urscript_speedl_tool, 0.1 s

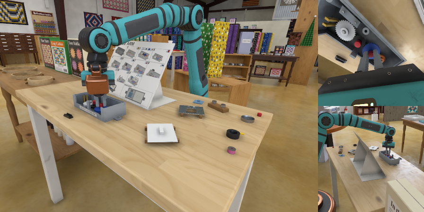R -214 234 616, 0 100 0, 96 0 27, 15. Base. Camera 277, 1 36 93, 100 -4 0

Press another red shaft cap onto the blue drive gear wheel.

speedl(in_tool([-0.007, 0.001, -0.002, -0.04, 0.00, -0.01]), a=5)
rq_move(197)
set_base([0.000, 0.000, 0.00])
